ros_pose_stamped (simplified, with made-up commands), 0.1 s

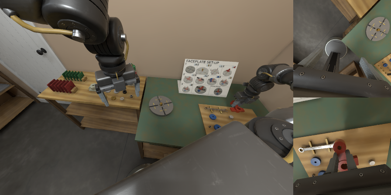R 247 -790 102, 0 -1 -100, -45 -89 1, 22. L 384 -46 389, 0 0 -100, 0 -100 0, 110. Base. Camera 121 -33 674, 60 -26 -76, -40 -92 0
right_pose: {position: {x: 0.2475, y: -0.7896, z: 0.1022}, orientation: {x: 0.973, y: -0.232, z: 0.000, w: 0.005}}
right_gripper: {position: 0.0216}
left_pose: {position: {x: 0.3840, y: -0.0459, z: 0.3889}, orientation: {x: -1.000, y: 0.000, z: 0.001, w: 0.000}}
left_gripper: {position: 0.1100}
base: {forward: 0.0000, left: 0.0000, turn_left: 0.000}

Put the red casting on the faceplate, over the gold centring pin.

right_pose: {position: {x: 0.2820, y: -0.7377, z: 0.1049}, orientation: {x: 0.977, y: -0.215, z: 0.001, w: 0.000}}
right_gripper: {position: 0.0000}
left_pose: {position: {x: 0.3841, y: -0.0449, z: 0.3888}, orientation: {x: -1.000, y: 0.000, z: 0.000, w: 0.000}}
